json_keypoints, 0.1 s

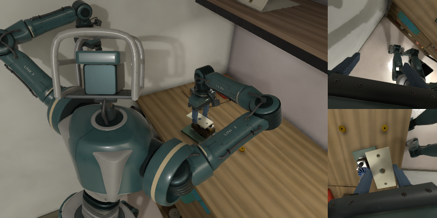R 442 -68 189, 1 0 -100, -98 18 -1, 52. L 282 389 373, 0 0 -100, 0 -100 0, 110. Base. Camera -349 -486 930, 62 48 -62, 61 -79 1
{"right": {"points": [441.3, -68.5, 308.9, 478.0, -74.8, 189.3, 406.8, -61.8, 188.6]}, "left": {"points": [282.4, 388.7, 493.1, 282.4, 323.6, 373.2, 282.4, 453.6, 373.1]}, "base": [0.0, 0.0, 0.000]}

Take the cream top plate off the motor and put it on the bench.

{"right": {"points": [411.2, -77.3, 283.9, 444.1, -83.2, 164.0, 378.7, -71.2, 163.9]}, "left": {"points": [282.4, 388.7, 493.0, 282.5, 323.7, 373.0, 282.5, 453.7, 373.0]}, "base": [-0.2, 0.1, 0.000]}
